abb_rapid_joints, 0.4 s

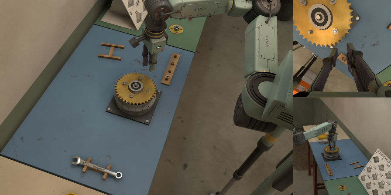R joints 76 110 -76 118 -66 92 -6, 619 -86 133, 0 0 -100, 78 -63 0, 22. Torso joints 619. Base. Camera 337 621 903, 23 -57 -79, -89 -46 8
MoveAbsJ [75.8,110.1,-75.8,117.7,-65.8,92.5,-5.9], vmax, fine, tool0;
g_MoveTo 22.1;
Set_torso [618.9];
Set_base [0.0,0.0,0.0];

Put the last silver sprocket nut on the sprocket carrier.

MoveAbsJ [82.0,108.8,-77.0,121.1,-67.5,90.8,37.3], vmax, fine, tool0;
Set_torso [618.0];
